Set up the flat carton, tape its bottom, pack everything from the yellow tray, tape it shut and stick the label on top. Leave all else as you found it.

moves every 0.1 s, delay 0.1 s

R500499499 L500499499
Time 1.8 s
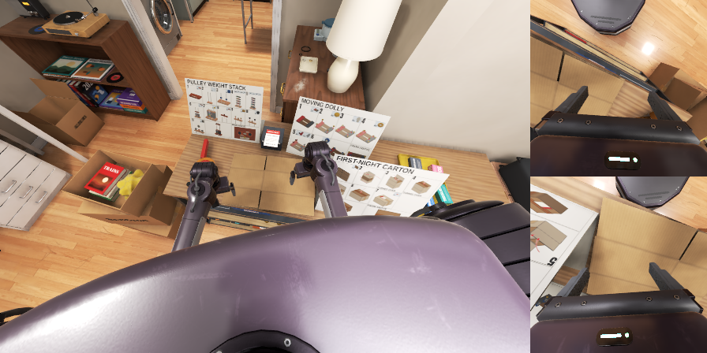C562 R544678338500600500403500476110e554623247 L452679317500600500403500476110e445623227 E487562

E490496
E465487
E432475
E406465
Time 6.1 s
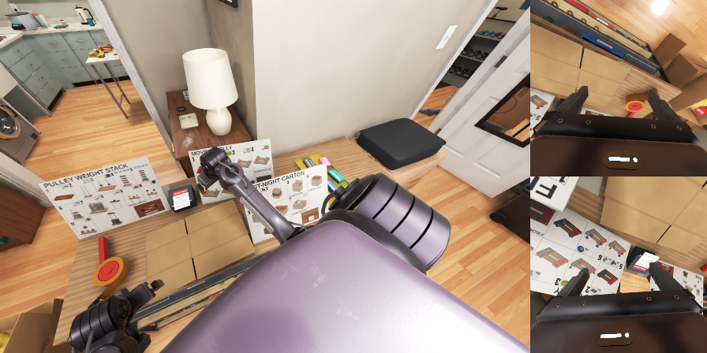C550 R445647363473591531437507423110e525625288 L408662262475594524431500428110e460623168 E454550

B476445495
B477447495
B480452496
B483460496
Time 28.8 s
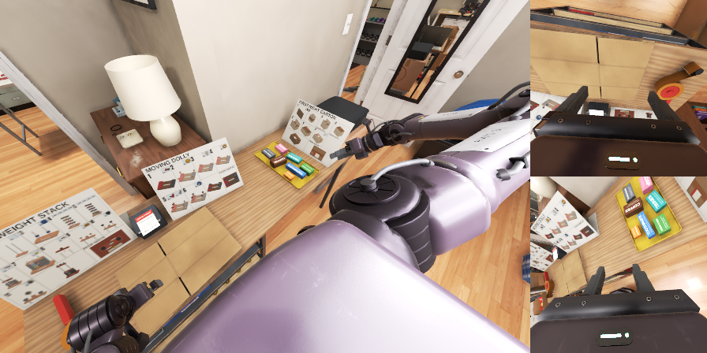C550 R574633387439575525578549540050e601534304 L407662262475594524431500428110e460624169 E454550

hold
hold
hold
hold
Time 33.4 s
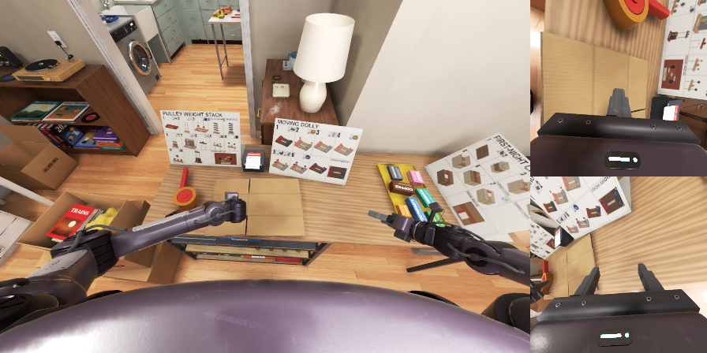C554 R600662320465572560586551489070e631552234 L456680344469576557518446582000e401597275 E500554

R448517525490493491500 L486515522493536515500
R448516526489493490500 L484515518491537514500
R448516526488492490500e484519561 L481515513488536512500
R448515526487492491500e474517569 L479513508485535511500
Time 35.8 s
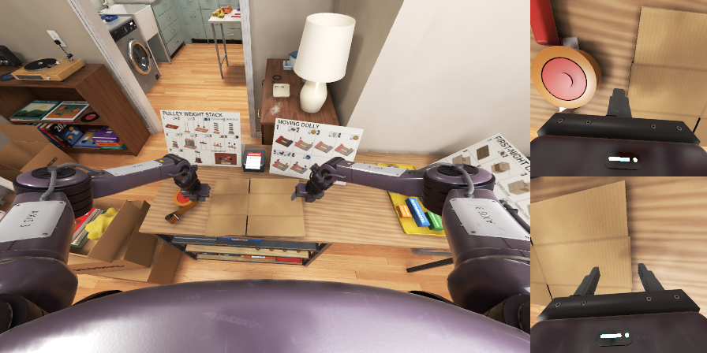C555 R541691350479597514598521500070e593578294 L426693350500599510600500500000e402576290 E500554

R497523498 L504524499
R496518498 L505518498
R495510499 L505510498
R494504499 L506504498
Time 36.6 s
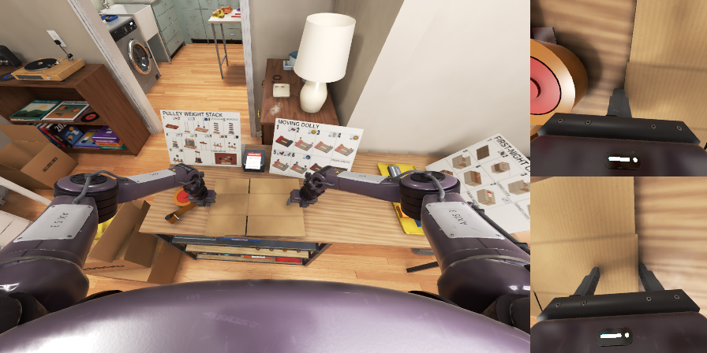C555 R537698350480597514598520500070e589581295 L429703349500599510600500500000e408582291 E500554

R497465499507501500500e519481498 L508498499
R496461499508501501500e521482495 L512498499501500497500
R493459499509501501500e520482494 L516497499501500494500
R490458498509502501500 L521497499500500489500
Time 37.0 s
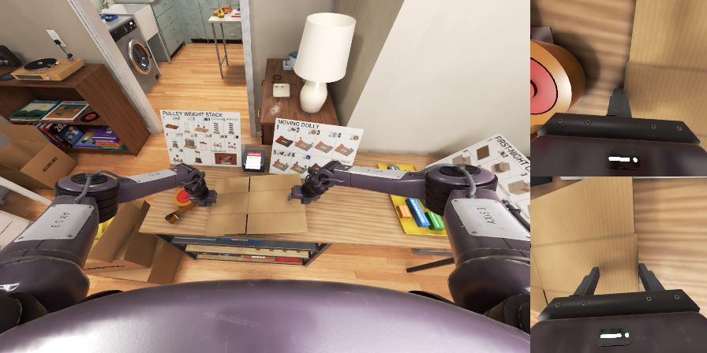C555 R537683350481595525598520500071e599572292 L431703349501599511600499500000e407582291 E500554

R487457498509502502500 L527496500500500483500
R483458499510501502500 L537495500500500479500
R479460499509500503500 L546495500500501476500
R475467498506499504507 L557495500501502472500
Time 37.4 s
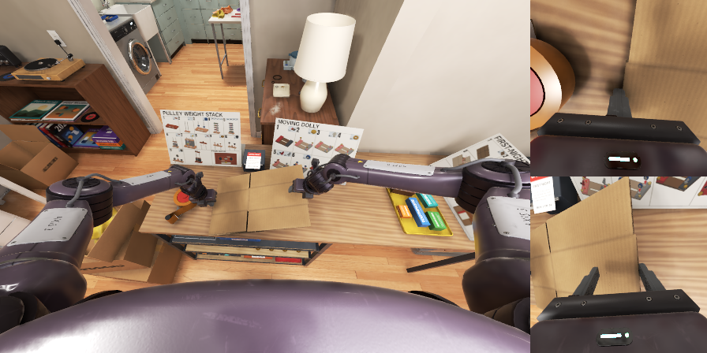C555 R537665350486591539599516499073e606565290 L435702349519598511598480502000e405583288 E500554

R472476498 L568494500501502468500
R485487499500500502510 L547497500500500473500
R488492498500500499500 L540495500500500474500
R489497497500500497489 L533496498500500478500
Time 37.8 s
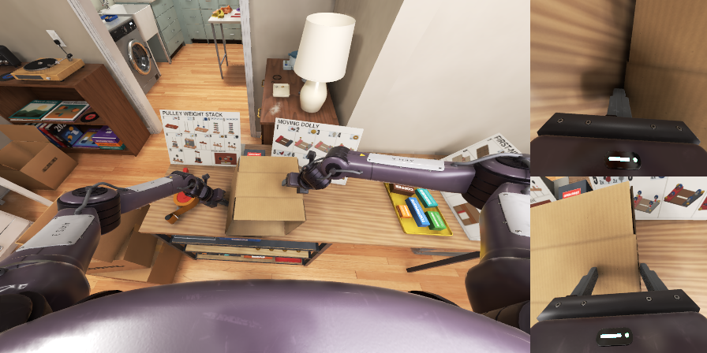C555 R527655350482589543598520500080e604564291 L457701350556582510583444501000e409591286 E500554

R491501497499499495500 L527496498501500483500
L517496499501500490500
hold
hold
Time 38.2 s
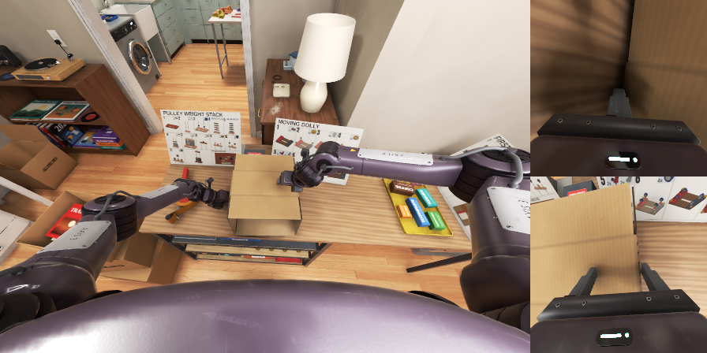C555 R524653350484589543599517501076e602564294 L465701350571569511570428500000e415595286 E500554

hold
hold
hold
L489488496500500500540
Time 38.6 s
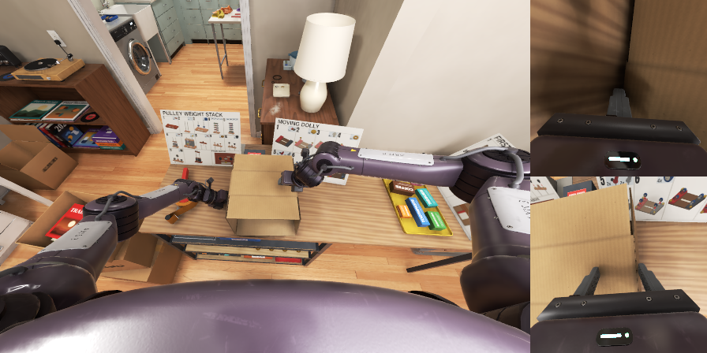C555 R524653350484589543599517501070e601564294 L466701350571569511570428500000e414595286 E500554

L474479491502500500540
L457472486508498500540
L453471477515496500540
L465477467522494501540
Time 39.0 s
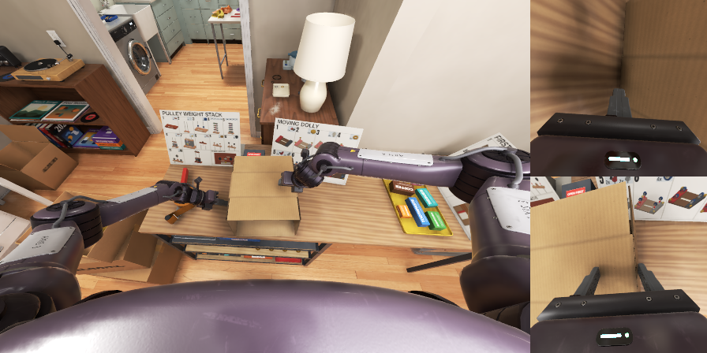C555 R524654350484589542599517501069e601564294 L450690343570568521570429494000e392587273 E500554

L481486458527493502540
L493492453531492504540
R503503499500500499500 L498494451533490506540
R500504499 L500495450534487508539
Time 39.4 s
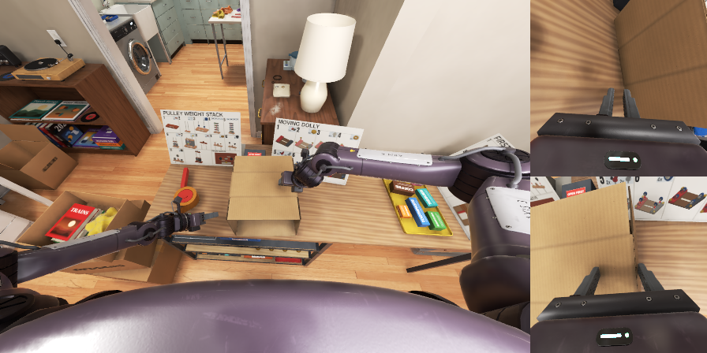C554 R525654350485589543599516501069e601564295 L445685324562554557577442473031e379584249 E500554

R492504498500500497500 L498496450534485510500
R483506498499500495500 L500496449534484512500
R475508499499500494500e465503520 L508494450534482515500
R471510499499500493500 L521491456533480516500e557560452
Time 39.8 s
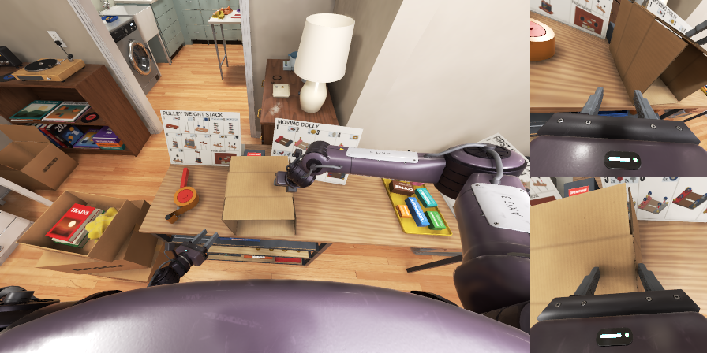C554 R517655351489590543599512501070e592565300 L446683303536526590592473471055e388599235 E500554

R473513499499500492500 L536489477528480516500e570555451
R476514499500500493500 L547489497522481515500e579547462
R479516499500500494500 L548489508517484511500e577534476
R480518499499500494500 L542491507512488508500e567521485
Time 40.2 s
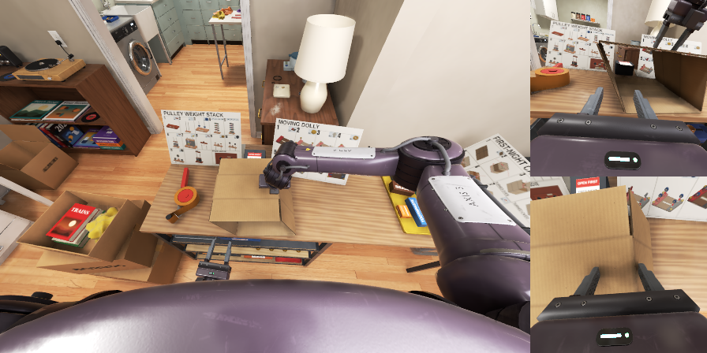C554 R504659351496590543600504501070e575568306 L463678300508497600600500492055e419619219 E500554

R483518499 L527495504506493505500e543510492
R484514499 L510498501
R496506499
R509496498501500501500
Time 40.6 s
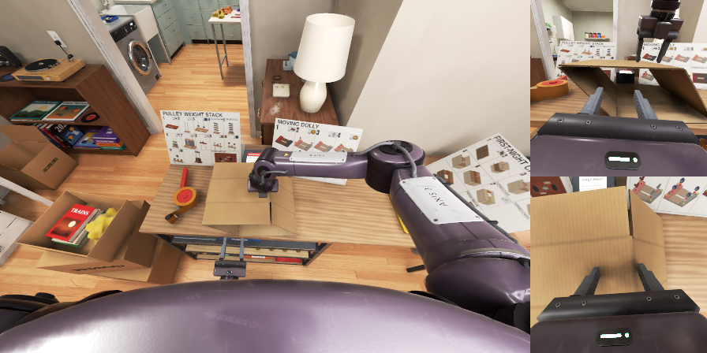C554 R498665350499591542600500501069e566572306 L470677301502492600600505499055e430622216 E500554

R522488499501500505500
R531485499500500508500
R534485500500500510500
R534487499500500511500
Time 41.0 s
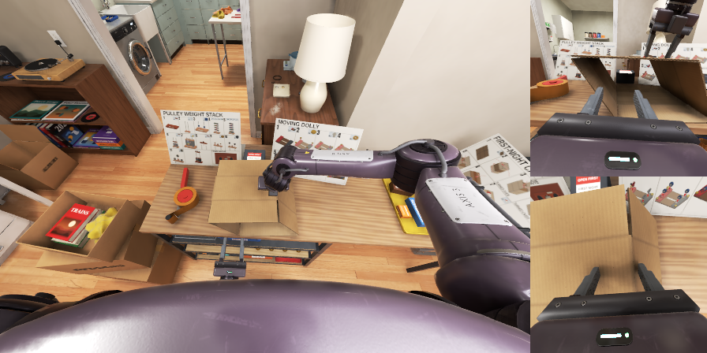C554 R509659350489590543599512501069e584568303 L470677301502492600600505498055e430622216 E500554

R535488500500500509500
R535489500500500506500
R530491499500500504500
R523495499
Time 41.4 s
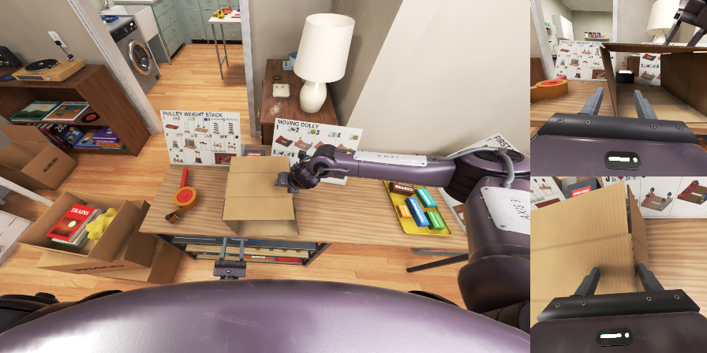C554 R523654350479588542597523501069e602564293 L470677301502492600600505498055e429622216 E500554

R514497499
hold
R500499500
hold
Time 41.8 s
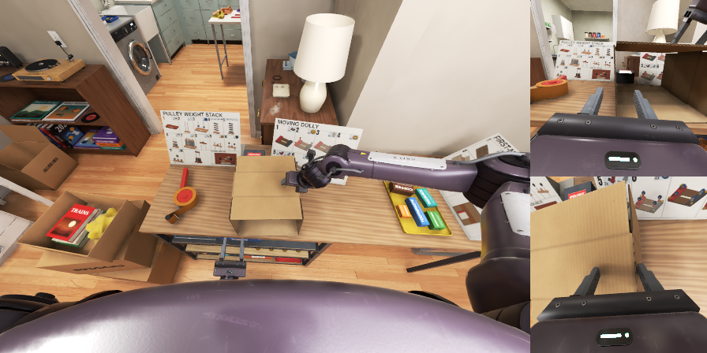C554 R527654350479588542597523501069e605564291 L470677301502492600600505498055e429622216 E500554

L500500499
hold
hold
R499499498
hold
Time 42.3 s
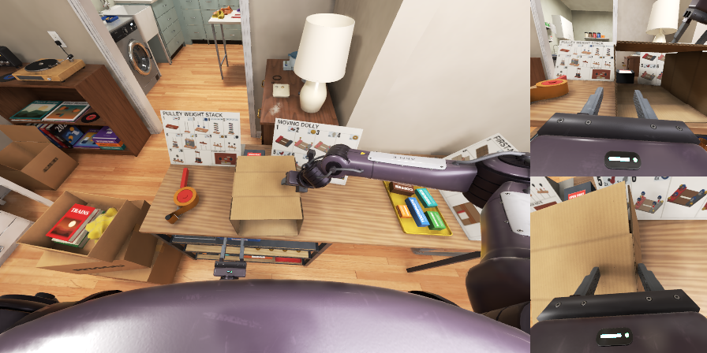C554 R527654350479588542597523501069e605564291 L470677301502492600600505498055e429622216 E500554

hold
L498500507501500498500e502501500
L497500515501500496500e504501500
L497499524500500494500e504501502
